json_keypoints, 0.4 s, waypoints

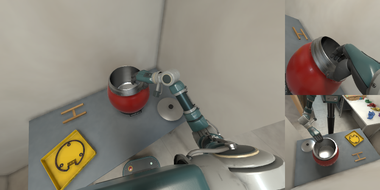R 528 -76 315, 28 25 -93, 54 75 37, 46, tips 15 16 124, 21 77 125, 4 77 125, -13 77 122, -28 79 109. Base. Head -12 56. Camera 123 -18 817, 55 -11 -83, -21 -98 0
{"arm": {"points": [495.1, -107.1, 426.4, 510.5, -101.5, 303.0, 546.5, -51.5, 327.6], "thumb": [14.9, 16.0, 124.5], "index": [21.2, 77.4, 125.2], "middle": [4.0, 77.2, 125.1], "ring": [-12.7, 77.4, 121.7], "little": [-27.6, 79.3, 108.9]}, "base": [0.0, 0.0, 0.000], "head": [-0.208, 0.976]}

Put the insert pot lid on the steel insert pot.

{"arm": {"points": [491.6, -127.3, 466.8, 501.7, -126.8, 341.9, 543.2, -73.4, 366.2], "thumb": [14.9, 13.0, 124.5], "index": [21.2, 80.4, 125.2], "middle": [4.0, 80.2, 125.1], "ring": [-12.7, 80.4, 121.7], "little": [-27.6, 83.3, 108.9]}, "head": [-0.209, 0.976]}
